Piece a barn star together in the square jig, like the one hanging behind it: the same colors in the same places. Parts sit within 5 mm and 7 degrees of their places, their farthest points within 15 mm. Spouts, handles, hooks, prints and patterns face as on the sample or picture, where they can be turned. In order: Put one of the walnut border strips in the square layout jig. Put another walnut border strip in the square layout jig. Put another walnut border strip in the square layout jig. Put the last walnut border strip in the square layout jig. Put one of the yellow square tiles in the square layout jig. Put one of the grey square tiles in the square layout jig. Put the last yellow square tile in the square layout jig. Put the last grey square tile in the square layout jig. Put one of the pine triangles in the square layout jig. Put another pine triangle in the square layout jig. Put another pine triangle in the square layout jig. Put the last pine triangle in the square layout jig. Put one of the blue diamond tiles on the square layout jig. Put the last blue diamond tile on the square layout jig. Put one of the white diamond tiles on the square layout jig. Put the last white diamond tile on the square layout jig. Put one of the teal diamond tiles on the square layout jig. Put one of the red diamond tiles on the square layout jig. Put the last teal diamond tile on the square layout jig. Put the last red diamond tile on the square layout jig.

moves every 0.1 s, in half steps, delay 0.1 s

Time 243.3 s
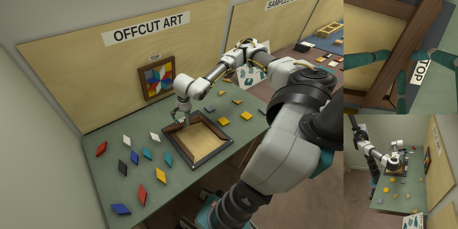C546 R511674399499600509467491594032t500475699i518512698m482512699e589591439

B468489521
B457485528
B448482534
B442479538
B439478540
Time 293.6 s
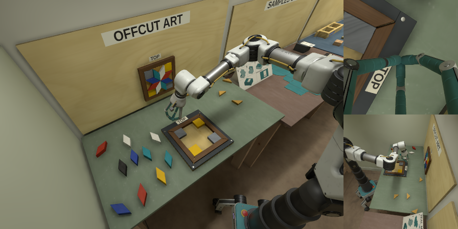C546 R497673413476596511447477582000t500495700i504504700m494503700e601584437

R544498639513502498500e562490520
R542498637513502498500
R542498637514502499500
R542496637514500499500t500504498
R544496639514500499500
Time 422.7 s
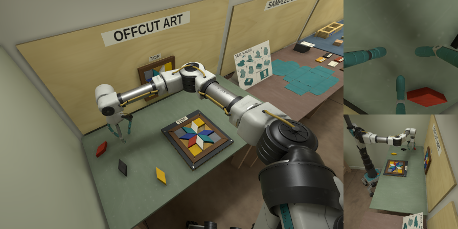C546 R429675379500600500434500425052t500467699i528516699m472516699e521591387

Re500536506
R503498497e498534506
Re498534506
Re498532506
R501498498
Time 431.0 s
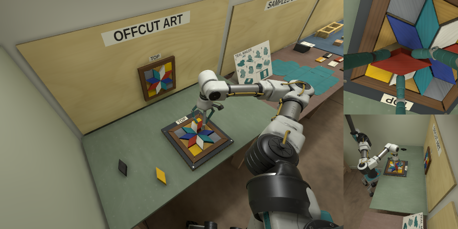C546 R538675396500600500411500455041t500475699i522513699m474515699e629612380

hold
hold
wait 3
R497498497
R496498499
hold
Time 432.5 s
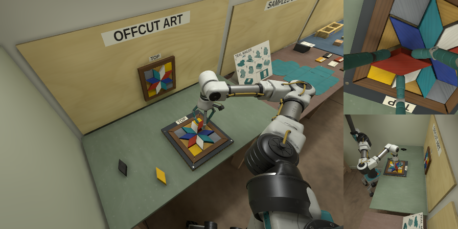C546 R539676397500600500411500455041t500475699i522513699m474515699e629611380

R497512495
R495512488
R495514488
R497516492
R500514497
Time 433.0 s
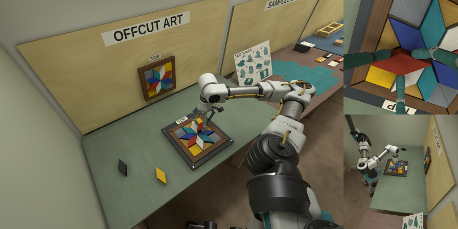C546 R539679397500600500411500455041t500475699i522513699m474515699e629611380

R502510501t500501500i496500500m506497499
R502502501i499500500m502499500
Rt500499500i501500500m499500500
R501494498t500499500i501501500m499501500
Rt500498500i502501500m499501500
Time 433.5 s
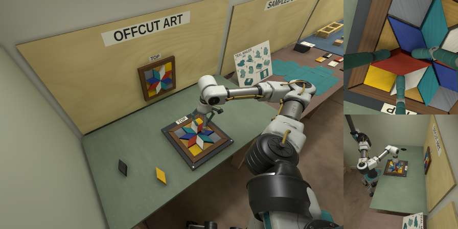C546 R539681397500600500411500455042t500474699i523513699m473515700e629611380

Rt500497500i502502500m498501500
Rt500495500i503502500
Ri503502500m499500500
hold
R500490497m501500500e504508498
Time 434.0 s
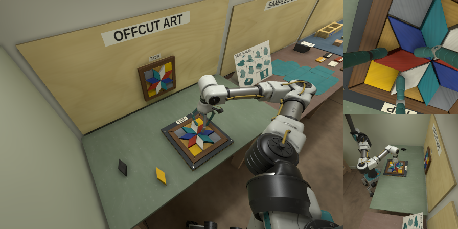C546 R539681397500600500411500455051t500468699i527516699m471516700e629611380

R500474497e504508498
R503458497t500494500i505503500m496503500e501510498
R505446497t500488500i510505500m490506500
R512428495t500487500i512506500m489506500
R518408497e510472495
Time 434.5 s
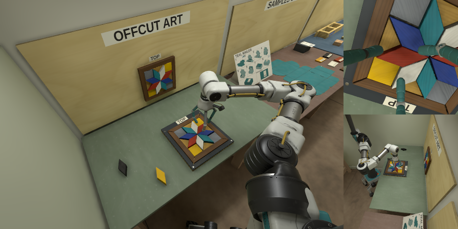C546 R539675397500600500411500455067t500459699i534520699m465520700e629612380

R514388499e507442498
R500378500i501501500e495414506
R487388499m499501500e485414511
R481412497e484428510
R485444495e488448505
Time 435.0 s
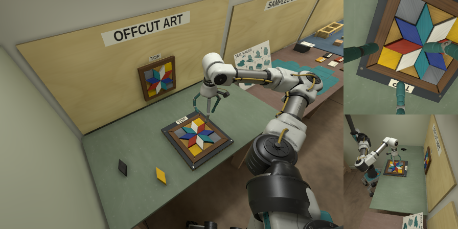C546 R540653397500600501411500455079t500454699i540523699m460523700e629601380

R493470496e497470500
hold
hold
hold
hold
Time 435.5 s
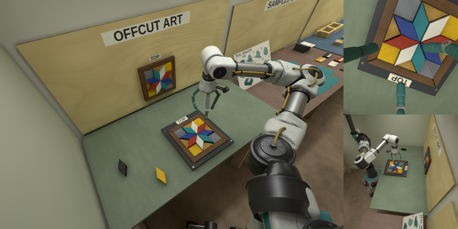C546 R539649397500600500411500455079t500454699i540523699m460523700e627594381

hold
hold
hold
hold
hold
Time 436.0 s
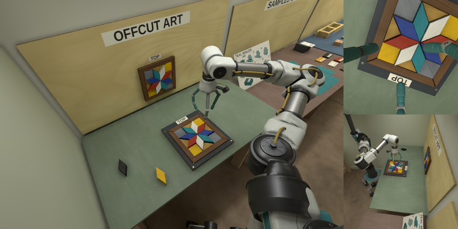C546 R539649397500600500411500455079t500454699i540523699m460523700e627594381

hold
hold
hold
hold
hold
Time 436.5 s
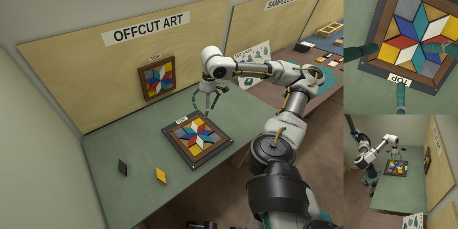C546 R539649397500600500411500455079t500454699i540523699m460523700e627594381

done
